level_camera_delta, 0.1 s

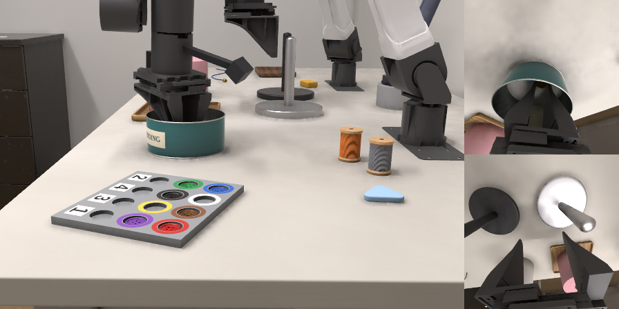R 80 78 1046, 2 100 -1, 1 -2 -100, 75. L -62 178 697, -5 100 7, -80 0 -61, 19. Camera 193, 0 27 96, 100 -1 0

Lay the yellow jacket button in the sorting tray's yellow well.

R500500500 L502478501500500500499
